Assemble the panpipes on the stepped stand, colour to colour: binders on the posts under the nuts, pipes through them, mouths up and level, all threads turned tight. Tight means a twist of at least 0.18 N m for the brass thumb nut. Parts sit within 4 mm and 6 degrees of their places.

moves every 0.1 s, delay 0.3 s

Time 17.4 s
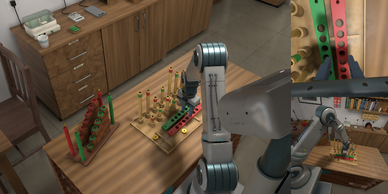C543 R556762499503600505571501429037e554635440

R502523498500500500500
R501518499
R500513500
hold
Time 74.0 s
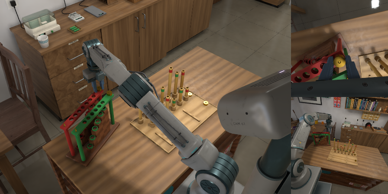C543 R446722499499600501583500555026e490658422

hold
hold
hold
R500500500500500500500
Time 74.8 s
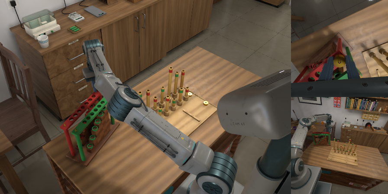C543 R446722499499600500589501545026e483667418

R501500500500500500508
hold
hold
R500500500500491500500
R500501500500468500500
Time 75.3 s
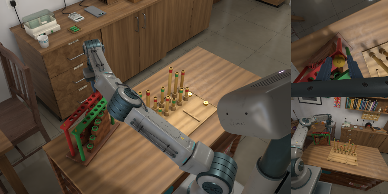C543 R446722499499600500589501545034e483667418

R501502501500448500500
R501501501500441500500
R500500500500440500500
R500500500500439501500
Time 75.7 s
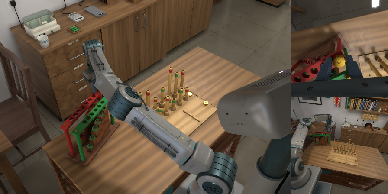C543 R446722499500600500564500577034e484665418

R500500500500439501500e504495502
R500499500500439500500
R500500499500439500500
R500499500500440500500
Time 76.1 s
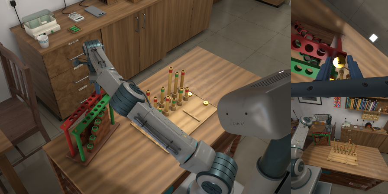C543 R446722499499600501471499596034e486662419

R501499500500440500500e504495504
R500500500500439500500
R500501500499439500500
R500500500499439500500
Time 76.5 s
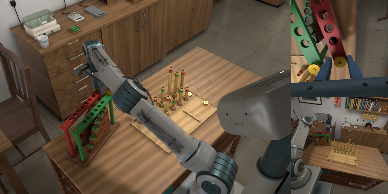C543 R446722499500600501407499538034e488660421

R500499500500440500500e505495503
R500500500500440500500
R500500499500439500500
R500500500499439501500
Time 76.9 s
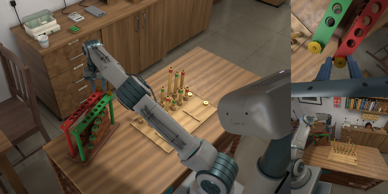C543 R446722499500600500407500462034e491658423

R501499500499440501500e505497504
R500500500500440500500
R500500500501439500500
R500500500500439500500
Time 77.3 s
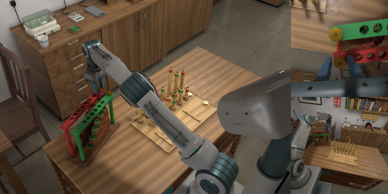C543 R446722499500600500481500402034e493656425

R501499500500439500500
R500500500500439500500
R499500500500440500500
R500499501500440500500e506498505
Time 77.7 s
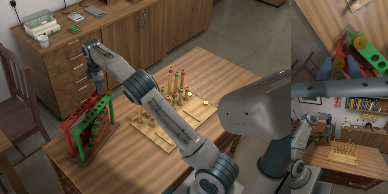C543 R446722499500600501564501423034e496654427

R500499500499439500500
R500500499499439500500
R500500500500446501500
R501500501500462501500
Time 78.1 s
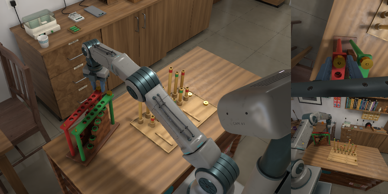C543 R446722499500600500600500501034e499653429

R500500500500476500500
R500501500500482500500e507500507
R500501499500483500500e518500516
R501500500500483500500e526503525
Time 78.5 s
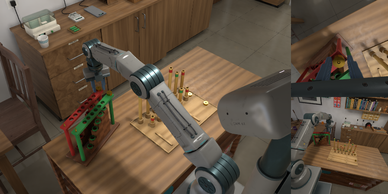C543 R446722499500600501588500548034e502653431

R500499501500483500500e528508528
R499498501500486501500e524511525
hold
R499498499500498500500
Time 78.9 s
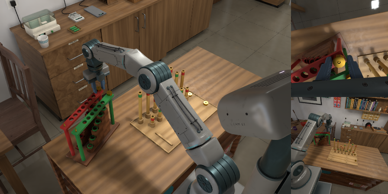C543 R446723499500600501573499568034e511654440

R498499498
hold
hold
hold
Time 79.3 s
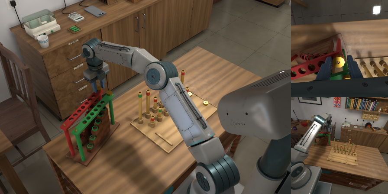C543 R446722499500600501569500573034e514656443

hold
R501500500
R501500500
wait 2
R500500500500500500466
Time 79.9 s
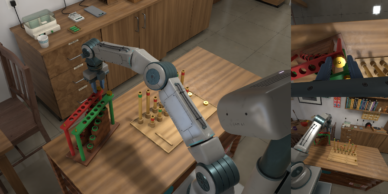C543 R446722499500600501569500573034e514656443

hold
hold
hold
R501500500500509500500
R501500500500532500500
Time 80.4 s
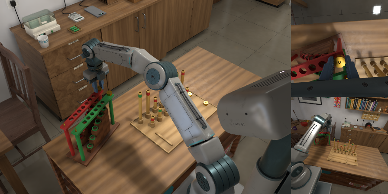C543 R446722499500600500569500573024e514656443

R501500500500551500500
R501500500500559500500
R501500500500561500500
R501501500500561500500
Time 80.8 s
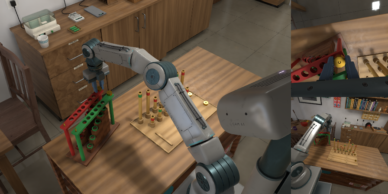C543 R446722499500600500587500550024e513655442

R501501500500561500500
R501501500500561500500
R502501500500561499500
R502501500500562499500
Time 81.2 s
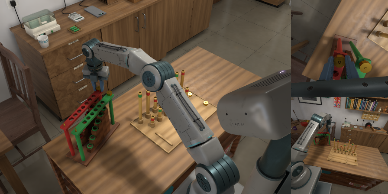C543 R446722499499600500594501465024e510654439

R502501500500562499500
R502501500500561499500
R502501500500561499500
R502501499500561499500
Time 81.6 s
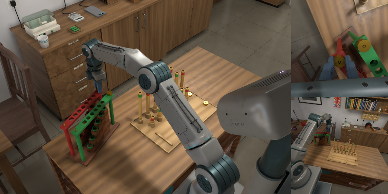C543 R446722499499600500521501402024e507653436

R502501499500561499500
R502501499500561499500
R502501499499561499500
R502501499499561500500
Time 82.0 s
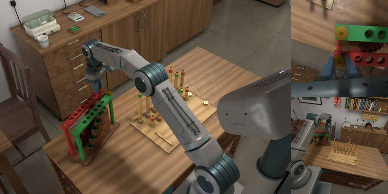C543 R446722499499600501447500415024e504653433

R502502499500561500500
R502502499500561499500
R502502499499561499500
R502502499499561500500
